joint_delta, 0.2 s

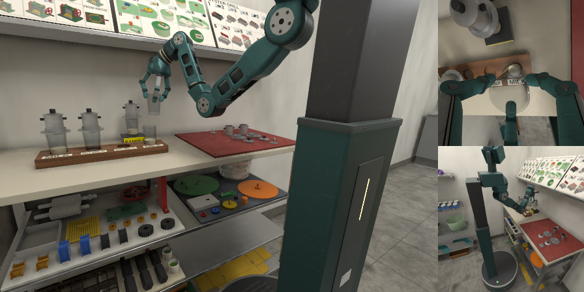R joints -19 44 110 23 -102 168, 552 228 223, 17 18 -97, -66 -71 -25, 51, tips 0 -35 152, 29 17 152, -29 17 152. Torso joints 636. Base. Camera -342 496 266, 80 -54 -26, -55 -84 3

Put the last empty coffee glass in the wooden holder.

R463513467495524496485t500510497i486492495m512493495 B500500500
